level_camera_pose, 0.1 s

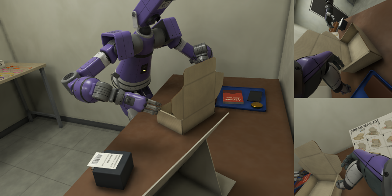R -18 421 815, 65 54 54, 64 0 -77, 45, tips 15 17 124, 21 77 126, 4 77 125, -13 77 122. L 285 485 1080, 39 88 -27, 52 3 86, 61, tips 15 -9 125, 21 -85 125, 4 -85 125, -12 -85 122. Base. Camera 611, -5 43 90, 99 11 0
R495605454565554554564500423045t500500500i500500500m500500500r500500500 L571621520539588473552503586061t500500500i500500500m500500500r500500500 B500500500

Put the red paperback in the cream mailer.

Ri500501500m500501500 L578621525538591485526504596092t500518500i500483500m500483500r500482500
